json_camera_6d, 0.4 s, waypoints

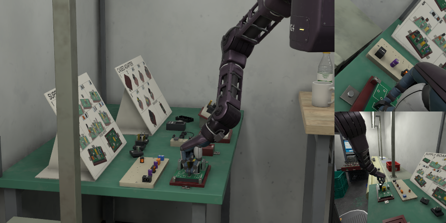R 66 174 1668, -6 97 23, -97 -12 22, 0, tips 13 31 104, 14 45 106, 6 37 53, -9 36 47, -18 35 42. Base. Camera 579, 1 -98 -22
{"arm": {"position": [0.066, 0.174, 1.668], "rotation": [-0.242, 0.205, -0.948, -0.968, -0.115, 0.223], "gripper": 0.000, "thumb": [0.013, 0.031, 0.104], "index": [0.014, 0.045, 0.106], "middle": [0.006, 0.037, 0.053], "ring": [-0.009, 0.036, 0.047], "little": [-0.018, 0.035, 0.042]}, "base": [0.000, 0.000, 0.000]}

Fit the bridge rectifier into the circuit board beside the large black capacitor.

{"arm": {"position": [0.067, 0.177, 1.668], "rotation": [-0.242, 0.205, -0.948, -0.968, -0.115, 0.222], "gripper": 0.000, "thumb": [0.013, 0.034, 0.103], "index": [0.014, 0.042, 0.105], "middle": [0.006, 0.037, 0.053], "ring": [-0.009, 0.036, 0.047], "little": [-0.018, 0.035, 0.042]}, "base": [0.000, 0.000, 0.000]}
